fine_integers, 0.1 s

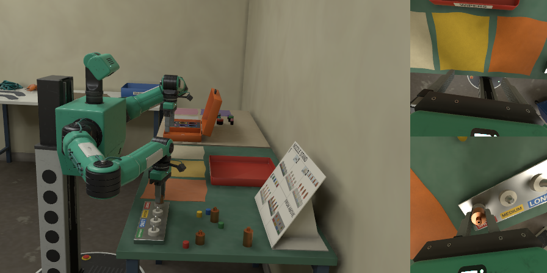R 394 -231 53, -1 0 -100, -18 -98 0, 31. L 351 181 239, 0 0 -100, 0 -100 0, 110. Base. Camera 684 -1715 713, -8 96 -26, 99 10 5
39374,-23079,5268,31247,-2881,-125,3074,35125,18114,23893,-31406,-8,38,11000,0,0,0

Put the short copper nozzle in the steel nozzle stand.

39385,-23061,4977,31246,-2881,-97,20,35115,18131,23891,-31408,-7,22,11000,12,-12,0
